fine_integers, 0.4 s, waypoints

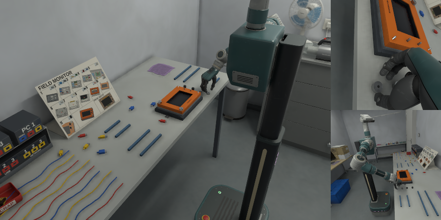R 354 -355 834, 0 0 -100, 50 87 0, 32, tips 15 23 124, 24 71 125, 6 71 126, -10 40 66, -22 39 60. Base. Camera -195 1072 1715, 43 -70 -57, -86 -51 -2
35365,-35488,83428,8097,30322,24,3228,1488,2337,12440,2368,7056,12527,603,7073,12556,-966,4000,6572,-2172,3907,5961,0,0,0

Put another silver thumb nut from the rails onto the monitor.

35388,-35482,81447,8100,30323,20,3252,1456,2344,12447,2365,7029,12562,601,7079,12552,-969,3996,6564,-2157,3909,5969,4,-11,0
